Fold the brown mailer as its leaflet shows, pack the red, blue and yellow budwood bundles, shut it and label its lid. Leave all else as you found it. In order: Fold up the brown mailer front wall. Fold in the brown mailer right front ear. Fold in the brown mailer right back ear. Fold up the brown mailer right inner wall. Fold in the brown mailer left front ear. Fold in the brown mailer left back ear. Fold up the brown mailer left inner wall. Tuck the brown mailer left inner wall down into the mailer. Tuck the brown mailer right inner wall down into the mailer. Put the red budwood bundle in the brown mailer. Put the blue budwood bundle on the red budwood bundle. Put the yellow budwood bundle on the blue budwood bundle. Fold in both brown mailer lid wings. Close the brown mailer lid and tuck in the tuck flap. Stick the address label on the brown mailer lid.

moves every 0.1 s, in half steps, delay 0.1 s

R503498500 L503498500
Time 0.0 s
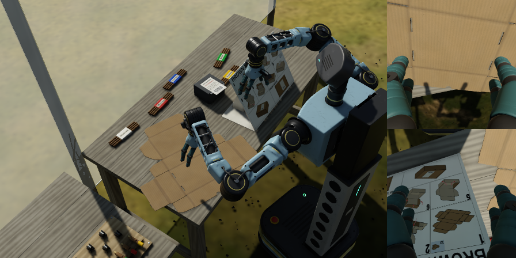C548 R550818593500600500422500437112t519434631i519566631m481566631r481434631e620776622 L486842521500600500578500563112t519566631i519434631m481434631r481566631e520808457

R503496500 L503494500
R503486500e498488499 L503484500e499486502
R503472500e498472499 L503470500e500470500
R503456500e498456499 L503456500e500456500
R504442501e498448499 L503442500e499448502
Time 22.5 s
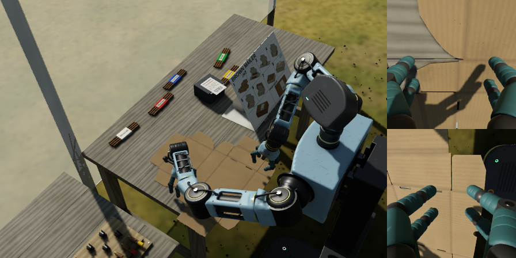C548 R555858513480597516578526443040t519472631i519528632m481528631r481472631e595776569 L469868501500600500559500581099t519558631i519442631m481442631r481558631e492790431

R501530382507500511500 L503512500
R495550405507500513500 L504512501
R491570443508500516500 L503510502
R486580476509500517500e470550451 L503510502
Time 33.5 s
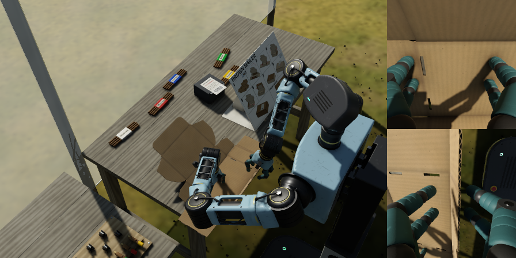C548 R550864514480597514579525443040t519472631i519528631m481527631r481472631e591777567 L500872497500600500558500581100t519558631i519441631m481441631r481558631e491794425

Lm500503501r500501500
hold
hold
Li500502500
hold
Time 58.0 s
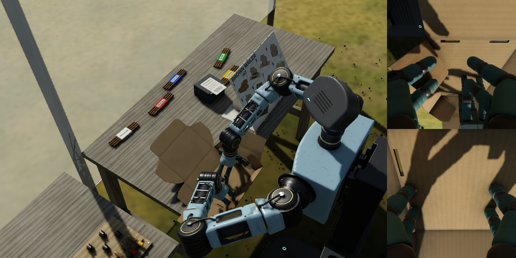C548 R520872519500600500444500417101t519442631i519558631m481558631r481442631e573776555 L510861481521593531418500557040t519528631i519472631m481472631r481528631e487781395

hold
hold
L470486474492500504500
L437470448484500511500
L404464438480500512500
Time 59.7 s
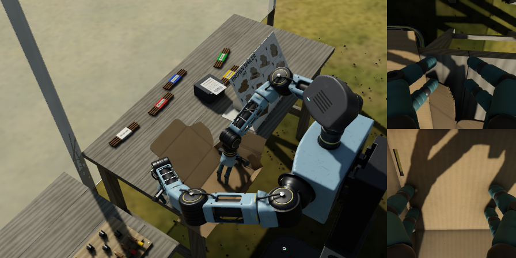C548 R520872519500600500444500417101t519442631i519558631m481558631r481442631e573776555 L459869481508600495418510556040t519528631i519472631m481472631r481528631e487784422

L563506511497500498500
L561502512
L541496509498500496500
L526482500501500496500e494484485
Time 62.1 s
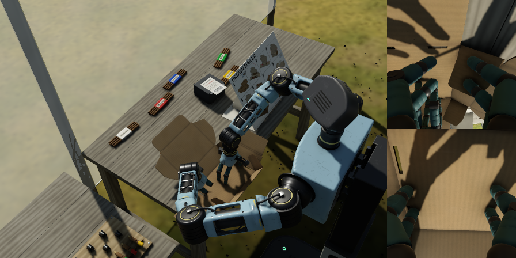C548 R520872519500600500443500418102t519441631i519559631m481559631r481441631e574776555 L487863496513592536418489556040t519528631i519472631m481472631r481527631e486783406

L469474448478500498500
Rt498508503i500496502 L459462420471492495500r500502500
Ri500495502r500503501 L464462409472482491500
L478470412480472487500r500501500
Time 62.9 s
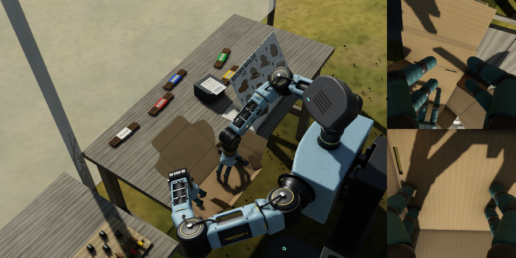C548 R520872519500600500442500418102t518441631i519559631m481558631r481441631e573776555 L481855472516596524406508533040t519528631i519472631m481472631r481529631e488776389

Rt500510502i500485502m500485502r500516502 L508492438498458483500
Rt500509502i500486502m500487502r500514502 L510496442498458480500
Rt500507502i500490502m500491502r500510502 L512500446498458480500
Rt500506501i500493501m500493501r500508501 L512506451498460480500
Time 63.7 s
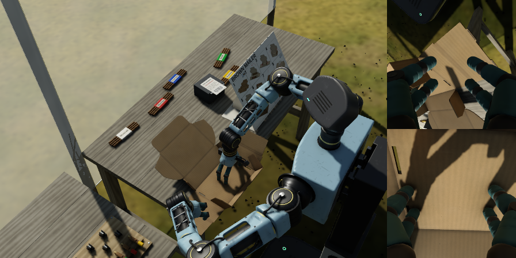C548 R519872519499600500443500418100t519441631i519557631m481556631r481443631e573776555 L485857453526591533407533481040t519528631i519472631m481472631r481529631e496774371

Rm500500501r500501501 L516526469498462476500
Ri500499501 L518528471500462474500
L518528471500462474500
Rm500501500 L518528471500462474500
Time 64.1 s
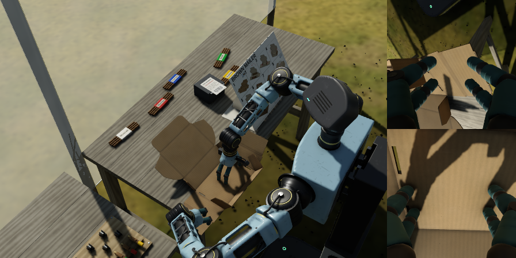C548 R519872519499600500443500418100t519441631i519557631m481556631r481443631e573776555 L488861448530587538418544463040t519528631i519472631m481472631r481529631e499775367

Rt500501500 L516528469498462476500
L516528469498462476500
L518528471498464476500
Rr500500501 L518528471498462476500
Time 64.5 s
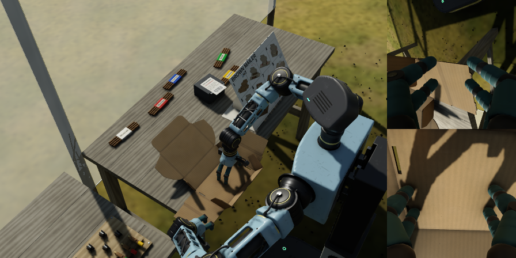C548 R519872519499600500443500418100t519441631i519557631m481556631r481443631e574776555 L491866443534583545436555446040t519528631i519472631m481472631r481529631e501775364

L518528471498462476500
L514524475499470479500
Ri500500499 L509514485500482487500
hold
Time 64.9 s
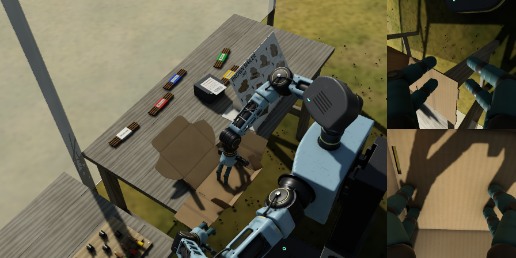C548 R519872519499600500443500418100t519441631i519557631m481556631r481442631e573776555 L493870438535579551455562435040t519528631i519472631m481472631r481529631e503775362

Ri500501500
Ri500500501
hold
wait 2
L502498504
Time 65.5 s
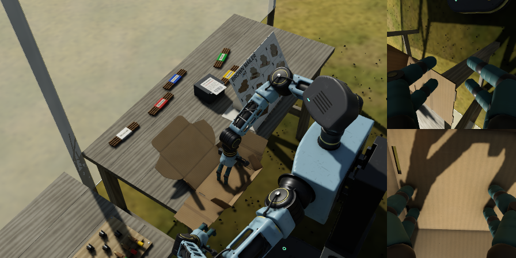C548 R519872519499600500443500418100t519441631i519557631m481556631r481443631e573776555 L493870438535579551455562435040t519528631i519472631m481472631r481529631e503775362

hold
hold
hold
L490516523500506500500
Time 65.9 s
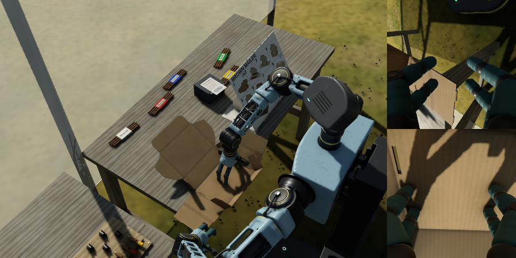C548 R519872519499600500443500418100t519441631i519557631m481556631r481443631e573776555 L493870439535579551455562435040t519528631i519472631m481472631r481529631e503775362

L484528543500512500500
L495524562498512499500e460528555
L512506565e470514542
L518478552496502505500
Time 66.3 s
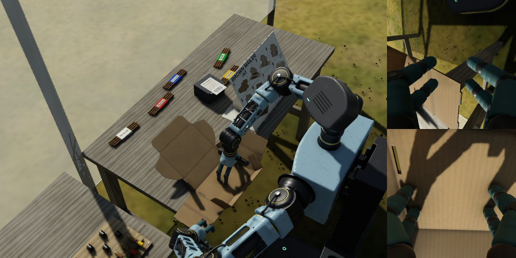C548 R519872519499600500443500418100t519441631i519557631m481556631r481443631e573776555 L493873448538579548452562438040t519528631i519472631m481472631r481529631e498779369

L511456534494500505500
L503436532491500508500r500499500
L496422545487500510500
L494412563483500512500
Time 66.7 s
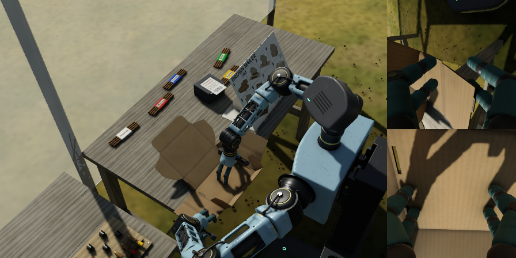C548 R519872519499600500443500418100t519441631i519557631m481556631r481442631e573776555 L494864453535583545449556435040t519528631i519472631m481472631r481529631e497776370

L495408578481500515500
L504410592479500517500
L515418601476500517500t500499500r500498499e451472586
L530432607476500517500
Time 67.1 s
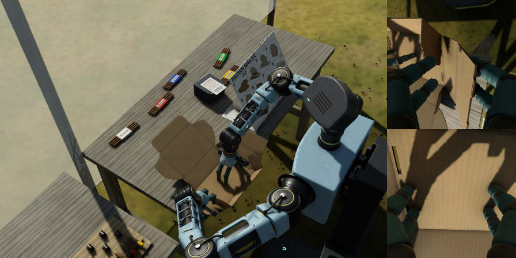C548 R519872519499600500443500418100t519441631i519557631m481556631r481442631e573776555 L494848468526590534444543429041t519529631i519472631m481472631r481529631e491773379

L543448607476500517500
L553468602481500515500
L554484593486500512500t500499500r500498500
L551498581491500508500
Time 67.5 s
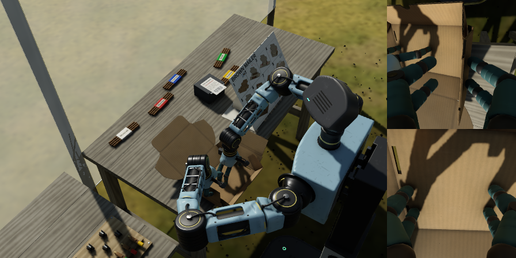C548 R519872519499600500443500418100t519441631i519557631m481556631r481443631e573776555 L502842485518596522441528424040t519529631i519472631m481472631r481528631e484769400

L545506566494500505500e493496583
L534508544
L520506526
Lt500498500
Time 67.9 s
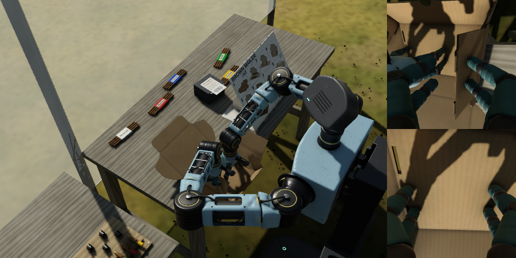C548 R519872519499600500443500418100t519441631i519557631m481556631r481443631e573776555 L508843494515597519440524424040t519529631i519472631m481472631r481529631e484769412

L499498502
L475482480496500505500r500497500
L449462461491500508500
L434440461481500511500
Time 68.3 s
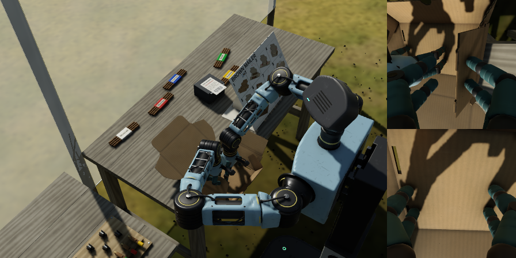C548 R519872519499600500443500418100t519441631i519557631m481556631r481443631e573776555 L503839490512598516440520423039t519527631i519472631m481472631r481527631e484767409

L430436473475500509500
L423474498469502501500t500501500r500499500
L417524516466502491500r500499500
L411560527464502485500r500501500
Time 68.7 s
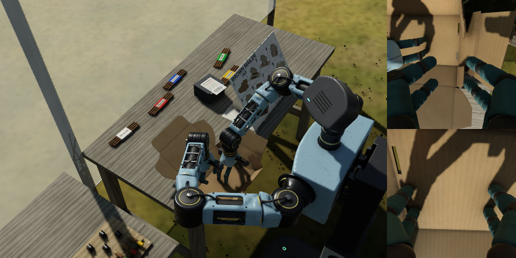C548 R519872519499600500443500418100t519441631i519557631m481556631r481443631e573776555 L489836489513599498439507421039t519528631i519472631m481472631r481526631e484764413

L417572529467502484500r500502500
L444554520476502489500e518532585
Le512512547
hold
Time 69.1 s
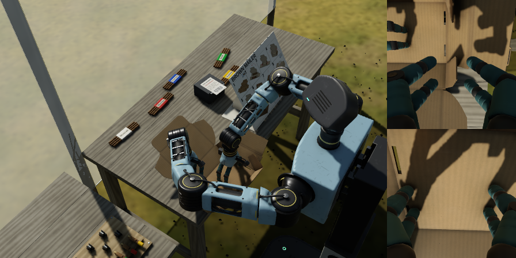C548 R519872519499600500443500418100t519441631i519558631m481557631r481443631e573776555 L481844492520597485438500421039t519528631i519472631m481472631r481528631e486770428

L497502500
hold
hold
L498528499t500488500i500511500m500512500r500488500
L497554498
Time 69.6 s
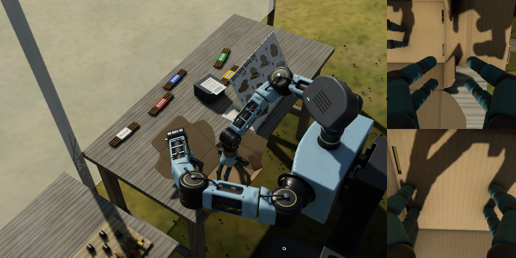C548 R519872519499600500443500418100t519441631i519558631m481557631r481443631e573776555 L480844492519597485438500421039t519528631i519472631m481472631r481528631e487770429

L497564498498500499500t500497500i500503500m500503500r500497500
L500554500t500493498i500511497m500511497r500489497
L507534508498500499500t500498500i500503500m500503500r500497500
L515520514t500492498i500511497m500511497r500488497
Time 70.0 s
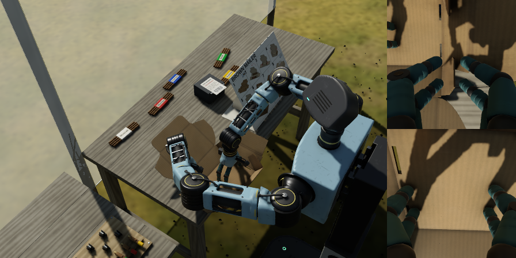C548 R519872519499600500443500418100t519441631i519558631m481556631r481443631e573776555 L480854491520597484438500421019t519518630i519482630m481483630r481517630e488776431

L520508523t500486495i500519492m500520492r500480491
L522502524t500498499i500503499m500503499r500496499
L514500518t500505502i500494503m500494503r500507503
L508498509m500490504r500510504
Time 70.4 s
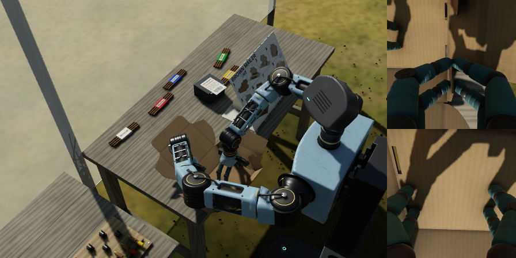C548 R519872519499600500443500418100t519441631i519558631m481557631r481443631e573776555 L483855494520597484438500421000t519509628i519493627m481491628r481508628e489777434

Lt500505502r500509503
L502500501m500497501r500503501
hold
hold
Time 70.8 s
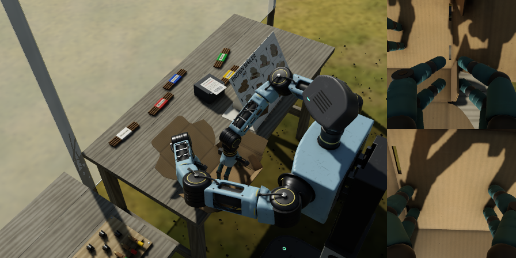C548 R519872519499600500443500418100t519441631i519558631m481556631r481443631e573776555 L484855495520597484438500421016t519516631i519484631m481484631r481517631e489777434

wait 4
Lt500495500i500505500m500506500r500494500
hold
Li500505500r500494500
Lt500495500i500505500m500506500r500494500
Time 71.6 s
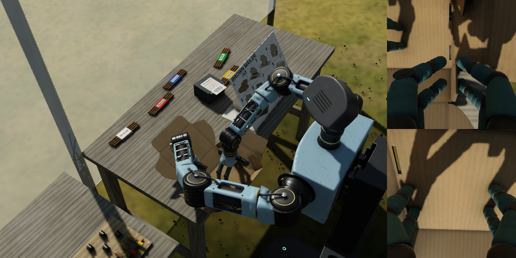C548 R519872519499600500443500418100t519441631i519558631m481557631r481443631e573776555 L484855495520597484438500421007t519512631i519488631m481488631r481512632e489777434

Lt500495500i500505500m500506500r500494499
Lt500495500i500505500m500506500r500493499
Lt500495500i500505500r500497500
Lt500496498i500507497m500508496r500491496
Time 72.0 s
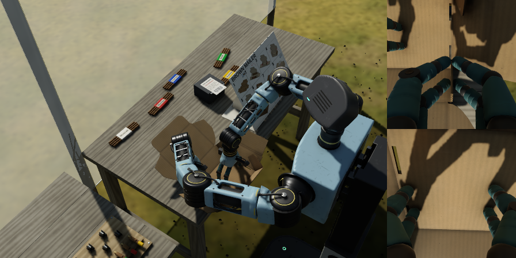C548 R519872519499600500443500418100t519441631i519558631m481557631r481443631e573776555 L484855495520597484438500421000t519507631i519492631m481492632r481509632e489777434

L500502500t500489494i500518490m500520489r500480489
Lt500495496i500510494m500512493r500487493
Lt500500499i500502498m500504497r500495497
L499500502m500504498r500495498
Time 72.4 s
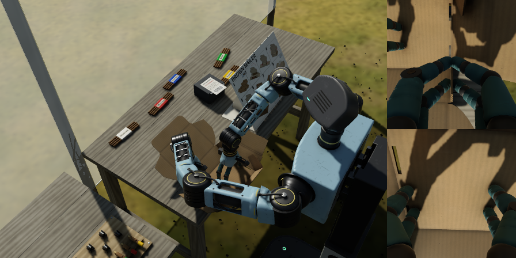C548 R519872519499600500443500418100t519441631i519558631m481556631r481443631e573776555 L484856495520597484438500421000t519506630i519494630m481493631r481508631e489777434

Li500501499
Lt500499500
Li500502499
L503500500
L509500495502500501500
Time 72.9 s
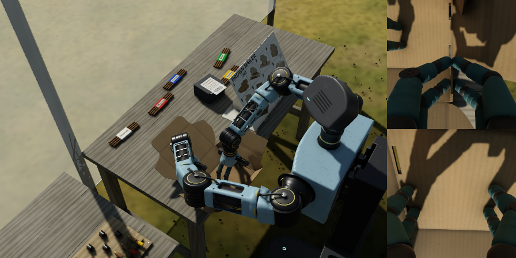C548 R519872519499600500443500418100t519441631i519558631m481556631r481443631e573776555 L484856495520597484438500421000t519507630i519493630m481493631r481508631e489777434

R507518501 L517500488503500502500i500503499
R507498501 L524502483504500505500e489486469
R508474499 L526504480505500506500e488486470
R514446501498500499500i500499500 L528506481505500506500
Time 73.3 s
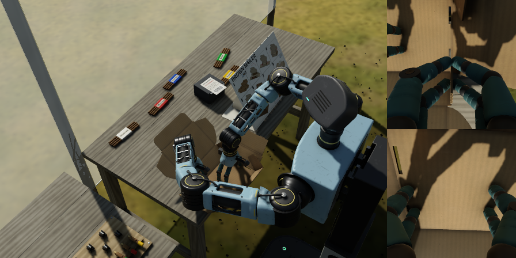C548 R520870519500600500444500417100t519442631i519558631m481557631r481443632e574775555 L487856492517598487438500421000t519507630i519493630m481493631r481508631e487775429

R524422506500502500500i500500499m500501500r500499499 L530506478505500506500
R535414510500506500500i500501500 L530510478504500505500
R543414513500508500500i500501500 L529512479504500505500
R547414514498508499500e544448532 L526516482504500505500
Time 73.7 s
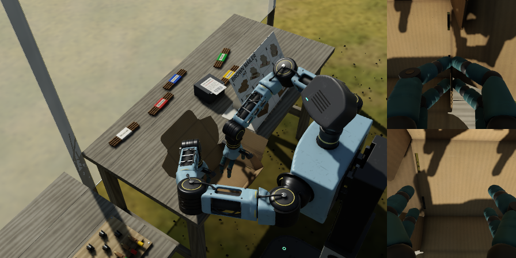C548 R525857520499600500441500419100t519442631i519558631m481558631r481442631e580767561 L491857489513599489438500421000t519507630i519493630m481493631r481508631e486774424

R545418514500506497500e543446526 L525520481505498504500
R531442509e529462515 L522522482504500505500
R518470504501502498500e517482508 L522524482505500506500
L519524485505500506500
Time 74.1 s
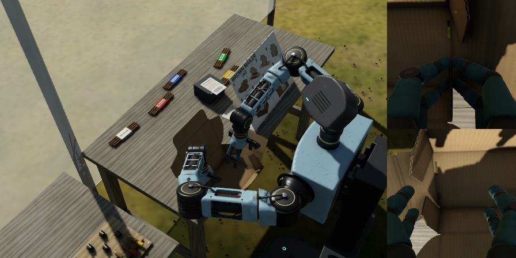C548 R531846522500600500439500421100t519442631i519558631m481558631r481442631e586760565 L495861486509599493439500421000t519507630i519493630m481493631r481508631e485774421

R503498500 L518528486505500504500
L518530486504500505500e501504496
L517528488504500505500
L512522491
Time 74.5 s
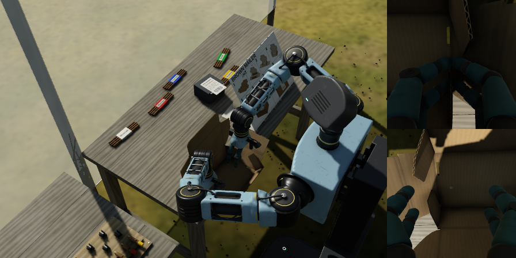C548 R531846522500600500439500421100t519442631i519558631m481558631r481442631e586759565 L497865484506600495439500421000t519507630i519493630m481493631r481508631e485775419

L506514495502500501500
Lt500491496i500514493m500516492r500483492
Lt500483490i500525484m500527482r500472482
L501502498t500480488i500530480m500532478r500468478
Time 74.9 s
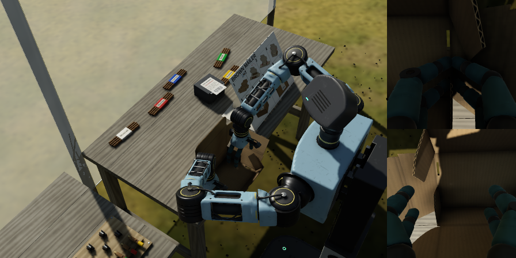C548 R531846522500600500439500421100t519442631i519558631m481558631r481442631e586759564 L498866484505600496439500421000t519505629i519495629m481494630r481507631e485775419

Li500529480
R506500502500502500500t500512500i500488500m500489500r500513500 Lt500482489
R511500509500502497500 Li500528480
R519502515501504496500t500512500i500489500m500489500r500512500
R523502516502504494500t500512500i500489500m500489500r500512500
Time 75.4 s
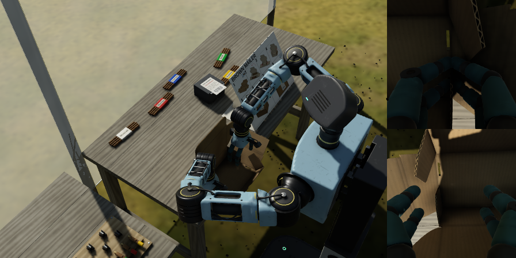C548 R533846524502600500438501422077t519454631i519547631m481548631r481454631e587759565 L498866484505600496439500421000t519505629i519495629m481494630r481507631e485775419

R525504517502504494500t500512500i500489500m500489500r500512500 Lt500485491i500525484m500528482r500472482
R523504516503504492500t500512500i500489500m500489500r500512500 Lt500491495i500516490m500520489r500480489
R523502516503504492500t500512500i500489500m500489500r500512500 Lt500498498i500507496m500511495r500489495
R523502516502504494500t500512500i500488500m500489500r500512500 Lt500503501i500499500m500504499r500496499
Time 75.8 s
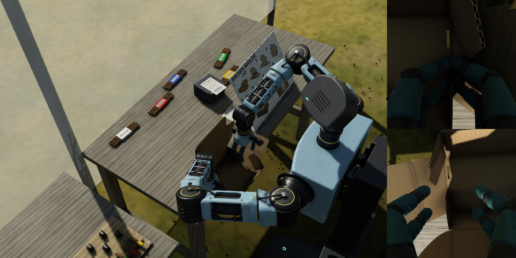C548 R537847527506600502436505423050t519469631i519535631m481535631r481467631e589759566 L498866484505600496439500421000t519506629i519495629m481493631r481507631e485775419

R525502517502504494500t500505500i500488500m500488500r500511500 Li500498500r500496498
R524504518502504494500t500505500i500490500m500489500r500505500
R522504517502504494500t500503500m500494500r500505500 Lt500492496i500511494m500516492r500483492
R522506514502504494500i500496499m500496499r500504499 Lt500484491i500524485m500527483r500472483
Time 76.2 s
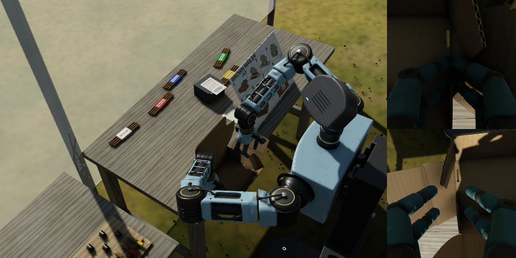C548 R541848530509600502434508425033t519476631i519525632m481525632r481475631e592759568 L498866484505600496439500421000t519507629i519495629m481493631r481507631e485775419

R520512513502504494500t500509497i500487496m500488496r500514496 Lt500481489i500528481m500532478r500468478
R515518509t500501500i500499500m500498500r500501500
R511524506 Lt500482490
R506526502500500497500
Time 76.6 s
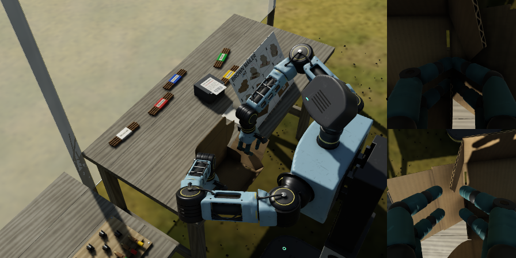C548 R543850532512599503433510426026t519479631i519520631m481520630r481480630e593761568 L498866484505600496439500421000t519506629i519496628m481494630r481507631e485776419

R503538500500502497500
R502554501498506499500i500501500 Li500527482
R491558495496510499500m500501500 Lt500487493i500519488m500524485r500476485
R472542484492512501500 Lt500494498i500510495m500516492r500484492
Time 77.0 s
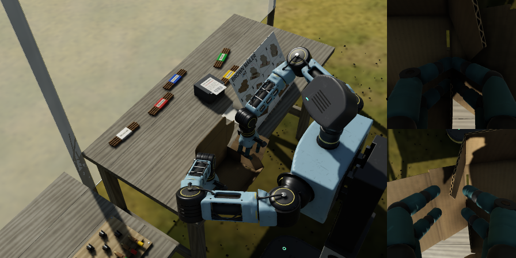C548 R543859532513599501431510428030t519477631i519523631m481522631r481477631e591765568 L498866484505600496439500421000t519506629i519496628m481494631r481507631e485776419

R462522481490508503500 Lt500501500i500501499m500506497r500494497
R463508489489504504500 Lt500503501i500498501m500504499r500496499
R472506501488496506500 Lm500504498
R481508508488488506500e498508499 Li500499500r500495498
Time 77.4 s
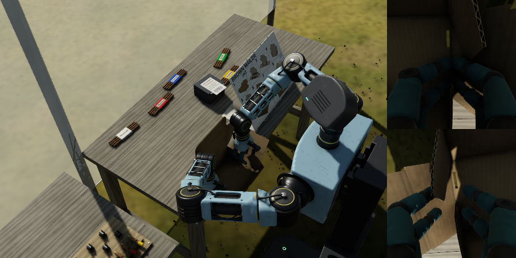C548 R536862530512599495429505429030t519477631i519523631m481523631r481477631e588769566 L498866484506600496439500421000t519509630i519494629m481493631r481508631e485775419

R487506507489480504500 Lt500492496i500511494m500516492r500483492
R494504498493476502500 Lt500483491i500523485m500527483r500472482
R496500492497478500500 Lt500480489i500527482m500532478r500468478
hold
